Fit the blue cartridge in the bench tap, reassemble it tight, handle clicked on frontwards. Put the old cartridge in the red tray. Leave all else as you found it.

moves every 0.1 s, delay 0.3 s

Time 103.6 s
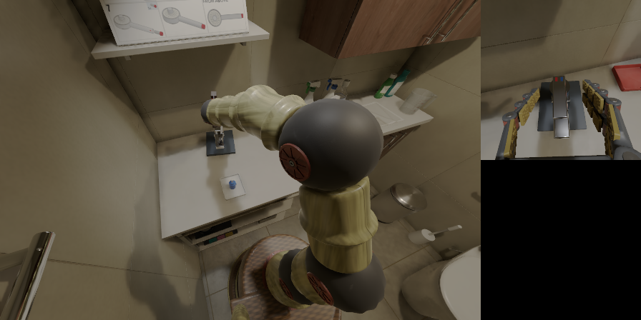C552 R469629419490568573599500514075e525536289

R499510511
R500507507
R501503503
R501500501
hold
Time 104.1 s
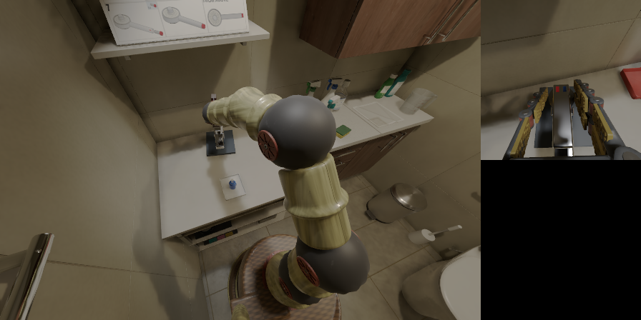C552 R468637428490567573599500514050e521541297

R501498499500500500469
hold
hold
hold
hold
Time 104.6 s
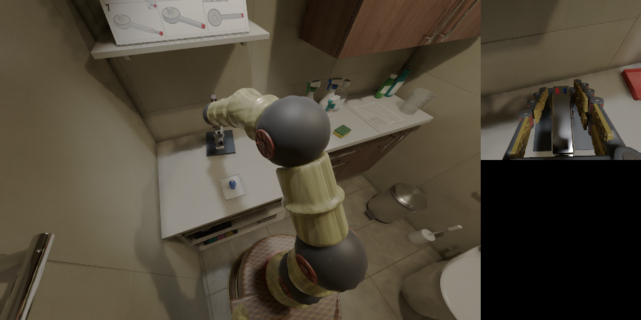C552 R467638429490567573599500514050e521541298

hold
hold
hold
hold
hold
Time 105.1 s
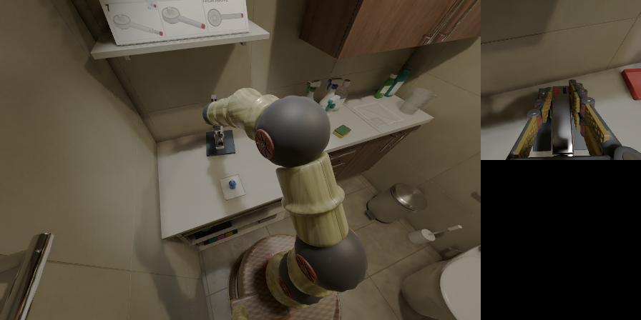C552 R467638429490567573599500514031e521541298

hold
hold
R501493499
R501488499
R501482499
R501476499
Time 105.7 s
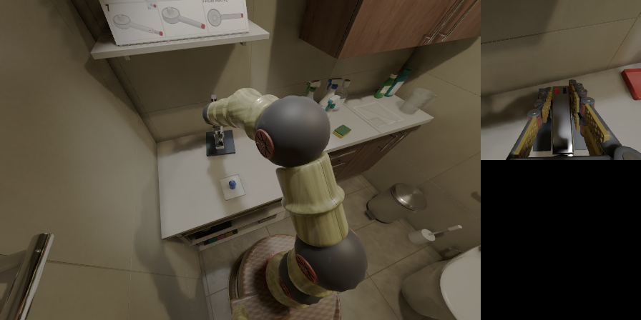C552 R467638429490567573599500514031e521541297

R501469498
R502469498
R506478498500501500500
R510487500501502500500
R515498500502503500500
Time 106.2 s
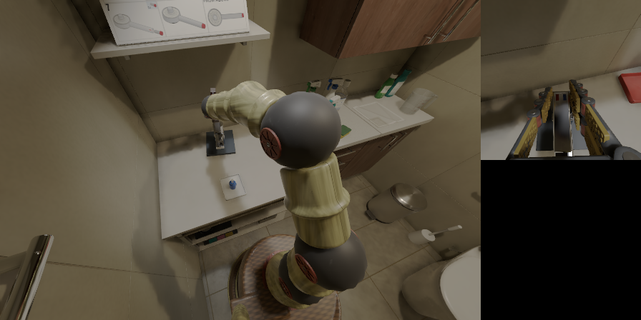C552 R468627429490567574599500514032e523537294

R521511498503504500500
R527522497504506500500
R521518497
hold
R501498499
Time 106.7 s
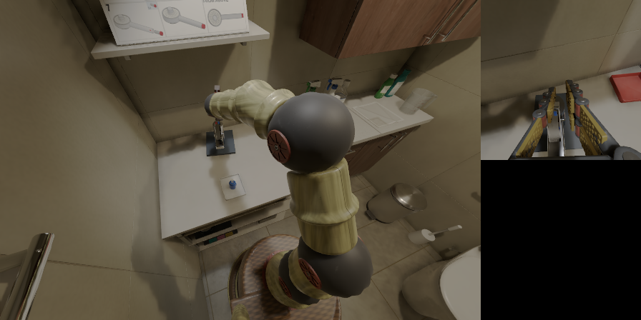C552 R476629429495564577600499507019e525538292

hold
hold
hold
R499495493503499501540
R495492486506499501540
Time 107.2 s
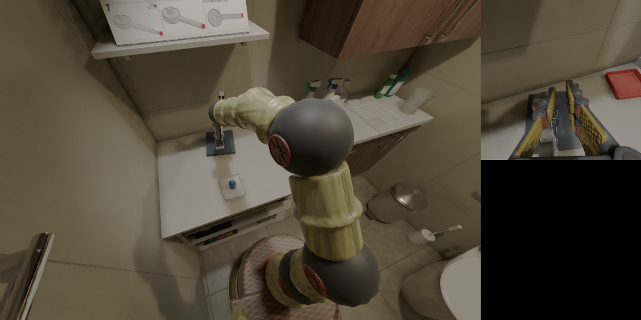C552 R478631428496563577600499506019e525539292

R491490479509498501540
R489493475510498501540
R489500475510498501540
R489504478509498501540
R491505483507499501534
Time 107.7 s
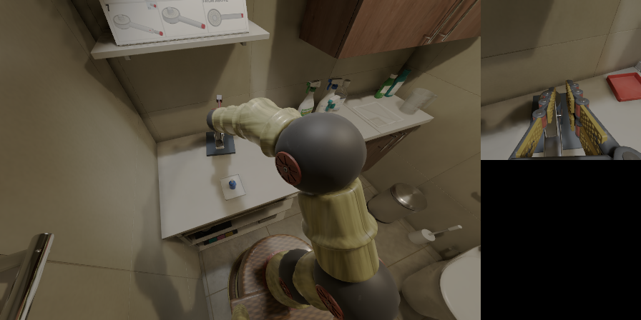C552 R474629421493554584600500509024e528541284

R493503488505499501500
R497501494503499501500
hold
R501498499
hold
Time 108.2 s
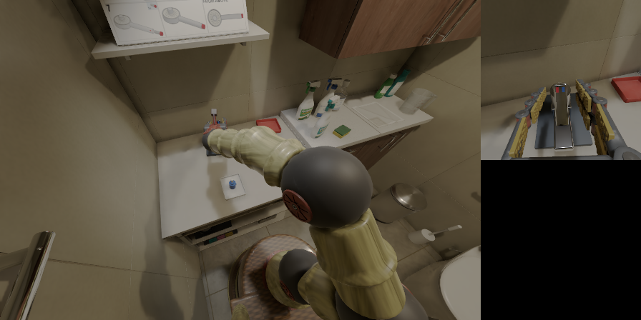C552 R469631413490544589599500511065e529548278

hold
hold
R501504507500499500485
R501509515500499500481
R500513520500498500500
R499511519
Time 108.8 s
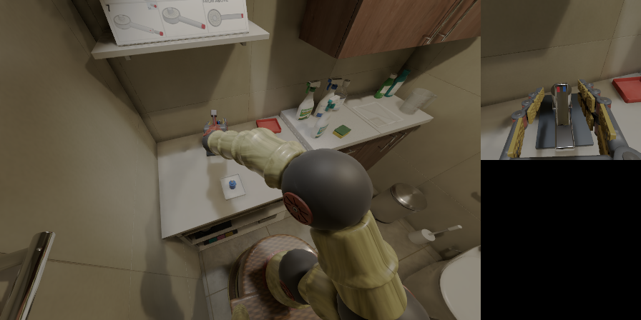C552 R469632415490544589599500511065e529548279

R500509515500499500500
R500505510
R500501505
R501499501
hold
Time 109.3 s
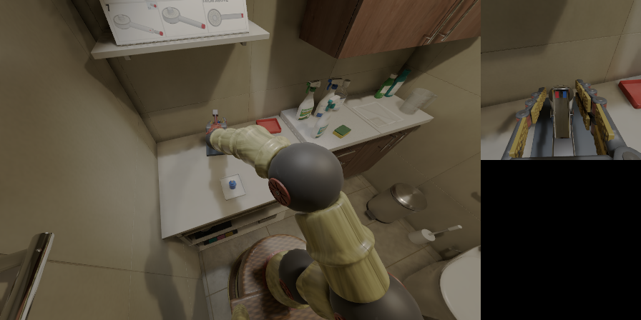C552 R468638423488544589599500513048e526553286

R502498499500500500473
R501498499
hold
hold
hold
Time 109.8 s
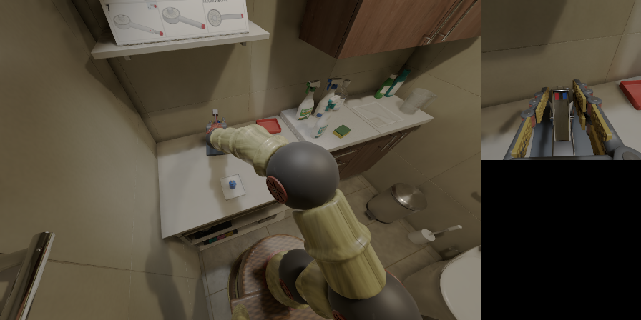C552 R468639424488544589599500513046e525553286

hold
hold
hold
hold
hold
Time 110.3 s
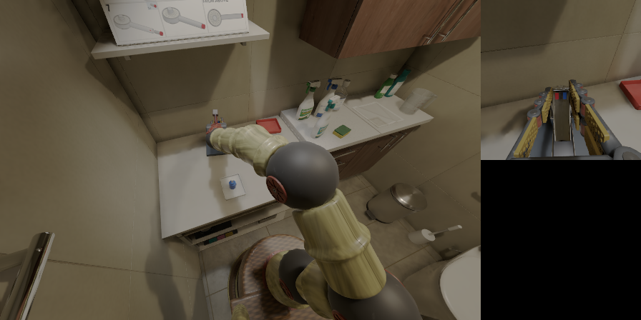C552 R468639424488544589599500513031e525553286

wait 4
R501498499
hold
hold
R501492497
R501486495
R502478493
R503475493
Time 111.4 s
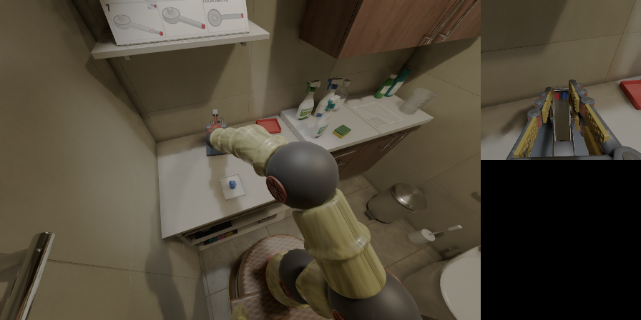C552 R468639424488544589599500513031e525553286

R502477494
R502483496
R501491498
hold
hold
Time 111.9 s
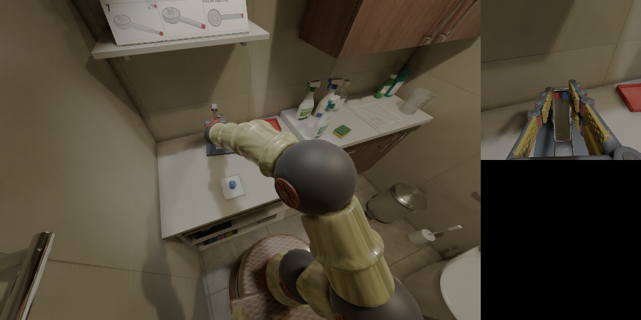C552 R468629421488544589599500514031e528547282

hold
R509503501497501500500
R517512502492503501500
R527522505485505501500
R534529507481507500500
